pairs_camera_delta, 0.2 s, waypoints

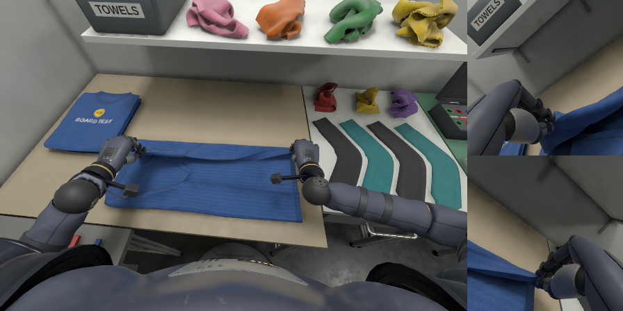R 218 -15 656, 5 0 100, 8 -100 -1, 0, tips 14 40 125, 21 52 126, 5 51 126, -13 47 122, -28 49 110. L -296 -16 574, 6 0 100, -8 100 1, 0, tips 14 -39 125, 22 -50 126, 4 -50 127, -12 -47 122, -28 -49 110. Base. Head 3 57. Camera 600, 0 -54 -84

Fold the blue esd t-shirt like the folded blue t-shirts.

R: position x=-1 y=+9 z=+1 rotation rx=+3.0 ry=+0.4 rz=-0.3 thumb thumb_x=+6 thumb_y=+37 thumb_z=-20 index index_x=-2 index_y=-21 index_z=-10 middle middle_x=+0 middle_y=-12 middle_z=-6 ring ring_x=+0 ring_y=+0 ring_z=+0 little little_x=+0 little_y=+1 little_z=+0 | L: position x=-2 y=+28 z=+6 rotation rx=+3.0 ry=+0.0 rz=+0.0 thumb thumb_x=+6 thumb_y=-38 thumb_z=-20 index index_x=-3 index_y=+21 index_z=-11 middle middle_x=+1 middle_y=+13 middle_z=-7 ring ring_x=+0 ring_y=+0 ring_z=+0 little little_x=+0 little_y=+0 little_z=+0 | base forward=+0 left=+0 turn_left=+0.0
